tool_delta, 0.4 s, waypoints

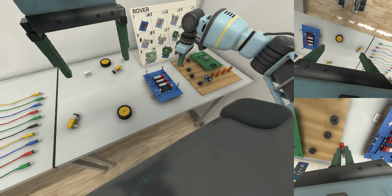R 188 384 523, 0 100 1, -63 1 -78, 13. L -103 140 196, 0 100 0, -89 0 -46, 110. Base. Camera 1199, 0 81 59, 100 0 0

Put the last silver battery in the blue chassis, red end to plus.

R520611473499500426487 L500500500
